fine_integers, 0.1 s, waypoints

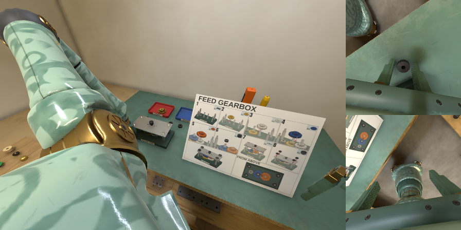R 411 -26 249, 0 0 -100, 0 -100 0, 110. L 123 546 16, 0 0 -100, 8 100 0, 38. Base. Head 62 39. Camera 131 76 524, 37 69 -63, 88 -47 0
41064,-2642,24916,31415,-5,-12,11000,12332,54563,1632,-1197,-31379,-16,3829,0,0,0,10817,6767

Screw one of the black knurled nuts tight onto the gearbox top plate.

41093,-2650,24914,31416,-4,-8,11000,12342,54558,1623,-1193,-31376,-20,29,53,-20,-2,10755,6776
